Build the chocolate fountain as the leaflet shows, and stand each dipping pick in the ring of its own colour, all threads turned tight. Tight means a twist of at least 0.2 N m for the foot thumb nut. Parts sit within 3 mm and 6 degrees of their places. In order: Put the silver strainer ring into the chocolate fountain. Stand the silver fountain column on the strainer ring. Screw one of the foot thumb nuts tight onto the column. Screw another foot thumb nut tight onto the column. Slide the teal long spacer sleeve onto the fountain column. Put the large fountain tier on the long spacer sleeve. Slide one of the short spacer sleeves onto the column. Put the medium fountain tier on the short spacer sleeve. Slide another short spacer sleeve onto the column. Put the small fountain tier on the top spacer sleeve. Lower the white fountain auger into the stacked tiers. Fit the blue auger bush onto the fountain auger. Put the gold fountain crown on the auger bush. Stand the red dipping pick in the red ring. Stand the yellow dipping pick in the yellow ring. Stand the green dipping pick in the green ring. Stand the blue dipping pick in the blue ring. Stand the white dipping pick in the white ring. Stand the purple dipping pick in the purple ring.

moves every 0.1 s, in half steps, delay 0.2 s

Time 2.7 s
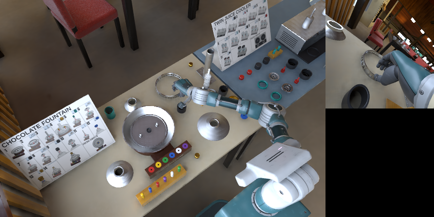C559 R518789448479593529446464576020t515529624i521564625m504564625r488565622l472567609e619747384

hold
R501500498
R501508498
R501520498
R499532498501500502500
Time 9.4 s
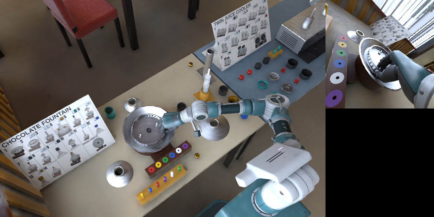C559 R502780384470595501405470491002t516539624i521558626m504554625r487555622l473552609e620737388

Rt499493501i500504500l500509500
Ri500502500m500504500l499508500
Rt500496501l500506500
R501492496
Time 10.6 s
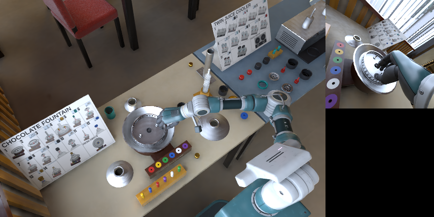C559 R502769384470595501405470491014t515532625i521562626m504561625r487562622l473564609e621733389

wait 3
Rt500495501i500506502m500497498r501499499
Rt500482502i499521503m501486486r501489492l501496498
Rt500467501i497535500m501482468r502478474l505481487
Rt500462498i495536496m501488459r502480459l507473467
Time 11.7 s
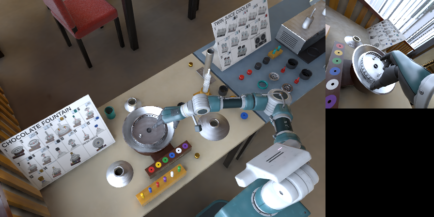C559 R502768384470595501405470491068t515491624i516604624m506544579r490540575l479537571e621731390

Rr500500498l501499497
R501498498t500507501i500498501r500501497l500500497
R510490507498504499500t500513501i500492501l500501498
R524480518496508499500t500516501i500489502
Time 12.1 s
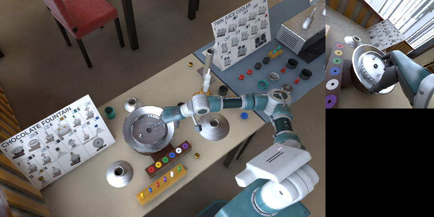C559 R502768385470595501405470491071t515488623i515606624m507544574r490540569l479538562e621731390

R548472529494514498500t500513500i500488500
R566470537493520496500t500506500
R581472542489528495500t500505500i500498498
R586476539487532496500i500499499
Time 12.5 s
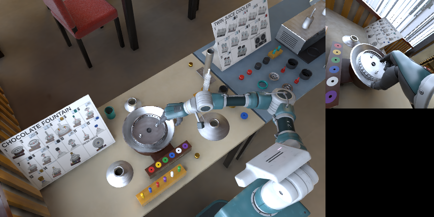C559 R506765388471596500404471496049t515504624i515592627m507544574r490540567l478539560e626729390

R588482535484532497500
R584486534484532497500t500506500i500494500m500500499r500500499l500500499
R577488534484532497500t500501500i500497500m499500500l501500500
R572492532486534498500t500503500i500496500
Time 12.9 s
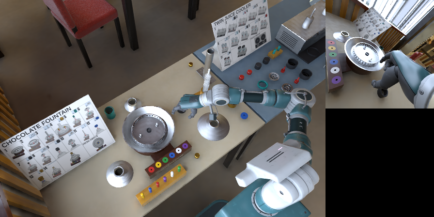C559 R526759397473596496406474522042t515509624i515589625m507544574r490540566l478539560e646723383

R569492534485534500500t500497500i500499500
R567494533485534502500
R567496535485534502500
R563496534487532502500t500499500
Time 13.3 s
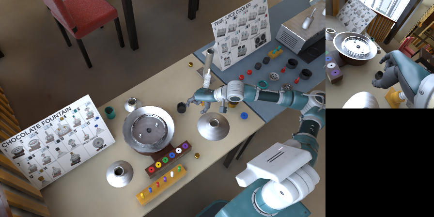C559 R540758404472596493413478544038t515511624i515585625m506544574r490540566l479539560e655719379

R560496535486532504500
R560498537486534504500
R559500541486534506500
R557500540488534507500
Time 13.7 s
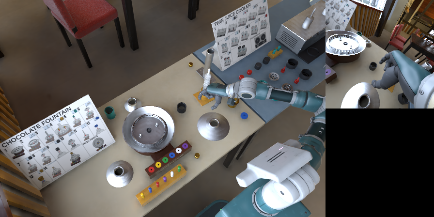C559 R553757411468594490426482565040t515509624i515585625m506544574r490540566l479539560e664714372

R556502542488534507500
R554502544489536509500
R551502547489536509500
R548504548489534509500
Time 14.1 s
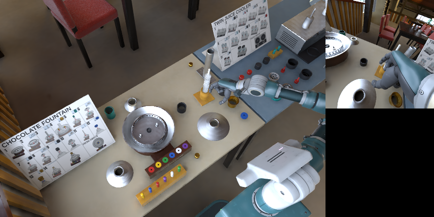C559 R565757420461591490445486582040t515509624i515585625m506544574r490540566l479539560e670710366

R547504552491534510500
R544506553492536512500
R541506556492536512500
R538508560492536512500
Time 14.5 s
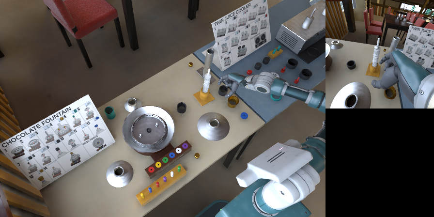C559 R575758431452587493468490594040t515509624i515585625m506544574r490540566l479539560e673708363

R533508564494536513500
R527510569496536513500
R519514575496536513500
R513518579496536513500
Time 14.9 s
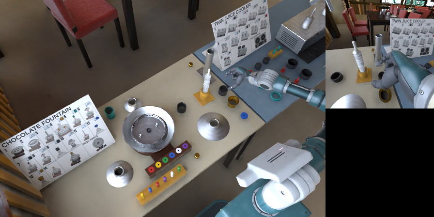C559 R583759444443582502494494600040t515509624i515585625m506544574r490540566l479539560e672708363

R502522584498536514500e461528540
R490526587500536515500e448532547
R472528584500532513500e440544546
R462534570501528511500e434548547
